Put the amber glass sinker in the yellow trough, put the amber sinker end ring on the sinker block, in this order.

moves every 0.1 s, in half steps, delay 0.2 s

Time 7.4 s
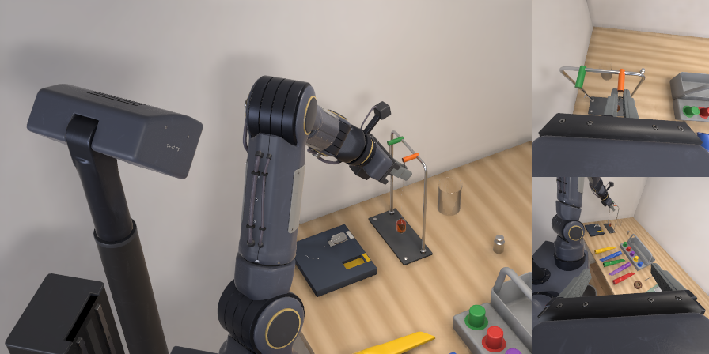C541 R514732402527552581594468489110e420699361 L545795586565571527539500408009e488699516

L494494497
L487496493
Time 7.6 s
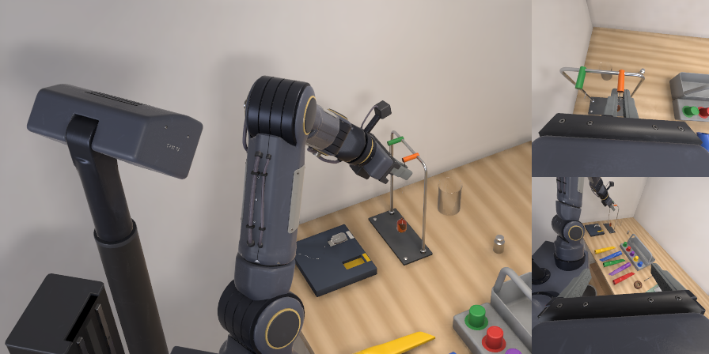C541 R514732402527552581594469489110e420699361 L545794586565571527538500408009e488699516

L478496489
L469498485498500501500
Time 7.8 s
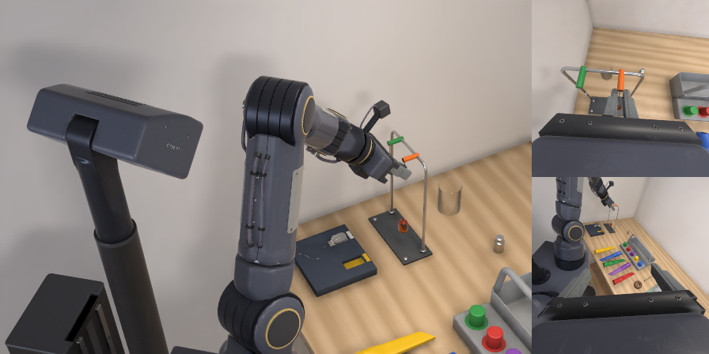C541 R514732402527552581594469489110e420699361 L545794586565571527538500408009e488698516

L458500479499500503500
L450504474
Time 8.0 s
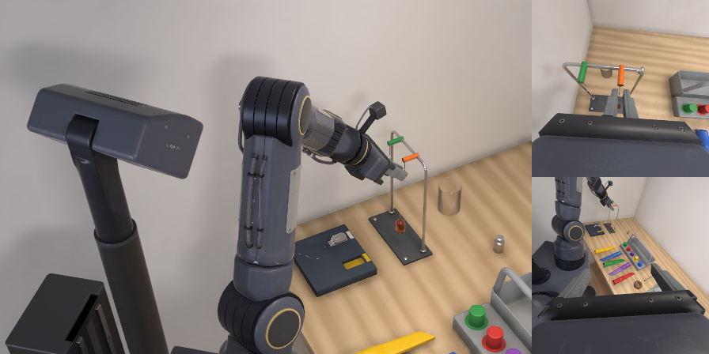C541 R514732402527552581594469489110e420699361 L542794584565571527538500408009e486698515

L441508470499498503500
L438512467
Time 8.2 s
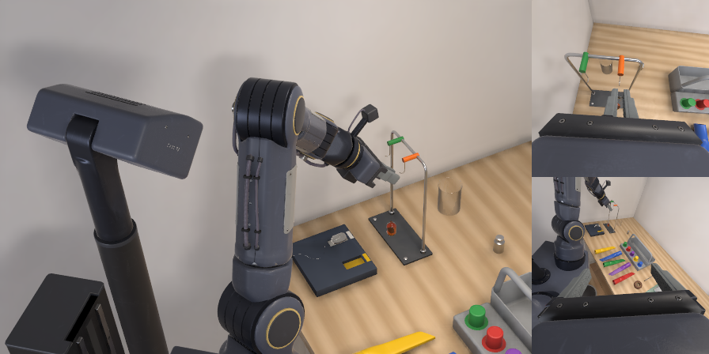C541 R514732402527552581594469489110e420699361 L537794582564572527538500408009e484697513

L438516469499500503500
L447518472499500503500
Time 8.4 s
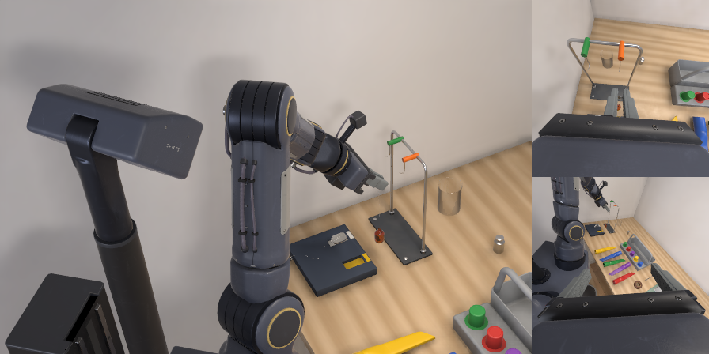C541 R513732402527552581594469489110e420699361 L530795579563572527539500408009e481696511

L457518478
L466516482498500501500
